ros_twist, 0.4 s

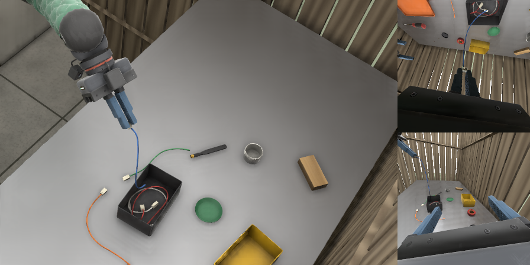R 863 20 244, 28 96 -7, 91 -24 33, 110. L 681 364 341, 76 -15 -63, 17 98 -2, 9. Camera 1108 -235 1405, -23 52 -82, 79 59 16

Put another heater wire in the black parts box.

right_twist: {linear: {x: 0.000, y: 0.000, z: 0.000}, angular: {x: 0.00, y: 0.00, z: 0.00}}
right_gripper: {position: 0.110}
left_twist: {linear: {x: -0.041, y: 0.036, z: -0.194}, angular: {x: -0.03, y: 0.02, z: 0.27}}
left_gripper: {position: 0.000}
